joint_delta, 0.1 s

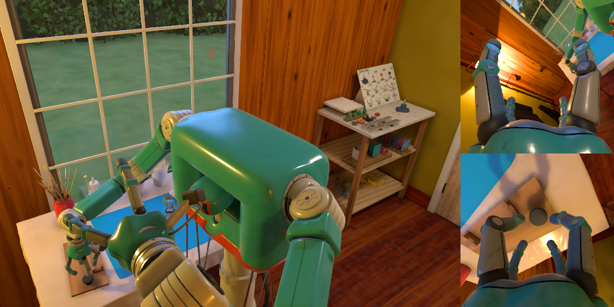R joints 10 40 -22 86 42 -83 18, 375 -406 85, -2 1 -100, 100 -1 -2, 54, tips 0 -34 123, 34 0 123, 0 33 123, -34 0 123. L joints 61 43 5 88 -53 89 -128, 431 200 756, -13 -99 -11, -98 14 -14, 126, tips 0 73 123, 73 0 123, 0 -73 123, -73 0 123. Torso joints 615. Base. Camera 588 625 1101, -57 -66 -50, -77 64 3

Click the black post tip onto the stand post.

R504486491468490524490501t500500500i500500500m500500500r500500500 L500500500499500500500500 B500500500
